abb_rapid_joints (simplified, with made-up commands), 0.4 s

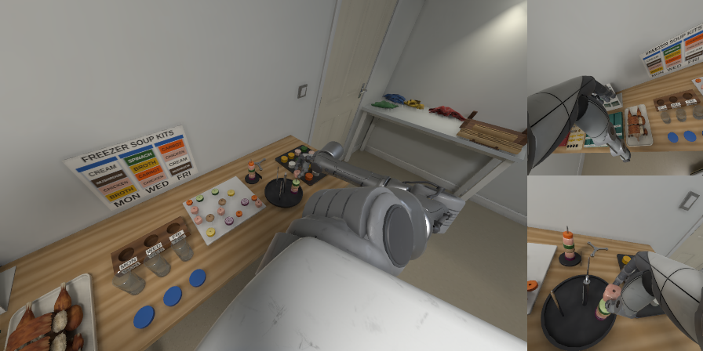R joints -43 52 30 107 52 -44 44, 287 -738 157, 22 20 -96, 66 -75 0, 16, tips 15 28 134, 17 72 135, 7 49 67, -11 47 60. L joints 112 67 -61 113 -87 97 -108, 473 118 636, 0 0 -100, -100 0 0, 104, tips 9 10 133, 25 -112 135, 6 -113 135, -11 -113 131. Torso joints 920. Base. Head -59 43. Camera 95 -73 764, 37 -63 -68, -86 -51 0
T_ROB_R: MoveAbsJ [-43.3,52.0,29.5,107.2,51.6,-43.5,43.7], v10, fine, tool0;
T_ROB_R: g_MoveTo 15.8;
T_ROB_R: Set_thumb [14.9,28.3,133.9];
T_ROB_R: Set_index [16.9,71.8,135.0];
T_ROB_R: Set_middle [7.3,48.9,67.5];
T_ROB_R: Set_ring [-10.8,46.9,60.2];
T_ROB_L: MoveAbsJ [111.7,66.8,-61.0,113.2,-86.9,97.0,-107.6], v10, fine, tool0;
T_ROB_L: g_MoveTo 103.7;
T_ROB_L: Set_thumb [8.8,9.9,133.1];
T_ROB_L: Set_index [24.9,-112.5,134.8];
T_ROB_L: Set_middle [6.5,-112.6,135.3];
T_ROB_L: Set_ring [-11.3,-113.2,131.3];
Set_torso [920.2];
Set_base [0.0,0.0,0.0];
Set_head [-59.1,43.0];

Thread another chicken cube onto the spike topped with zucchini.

T_ROB_R: MoveAbsJ [-39.7,49.2,25.1,102.7,48.9,-40.4,41.5], v150, fine, tool0;
T_ROB_R: g_MoveTo 14.8;
T_ROB_R: Set_thumb [14.9,27.3,134.1];
T_ROB_R: Set_index [16.9,72.8,135.0];
T_ROB_R: Set_middle [7.3,48.1,68.1];
T_ROB_R: Set_ring [-10.8,47.0,60.2];
T_ROB_L: MoveAbsJ [111.7,66.9,-61.0,113.3,-86.9,97.0,-107.6], v10, fine, tool0;
Set_base [-0.1,0.1,0.0];
